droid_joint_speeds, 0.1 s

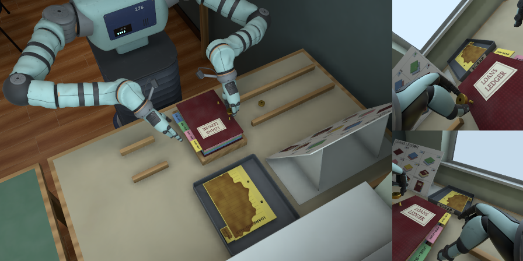R joints 93 59 -86 116 60 -55 124, 533 -39 906, -1 50 -87, 100 0 0, 51, tips 13 -4 105, 12 82 106, 5 37 62. L joints 63 53 -43 114 76 -107 96, 551 165 899, 0 0 -100, -100 0 0, 11, tips 13 -22 104, 13 -55 105, 5 -38 52. Torso joints 187. Base. Camera 1136 -219 1809, -52 22 -83, 46 89 -5

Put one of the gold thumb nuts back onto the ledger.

[0.00, 0.00, 0.00, 0.00, 0.00, 0.00, 0.00, 0.37, 0.000, 0.000, 0.000, 0.000, 0.000, 0.000, 0.000, 0.000, 0.000, -0.01, -0.03, -0.02, -0.01, -0.03, 0.01, 0.01, 1.00, 0.000, 0.000, 0.000, 0.000, 0.000, 0.000, 0.000, 0.000, 0.000, 0.000, 0.000, 0.000, 0.00]
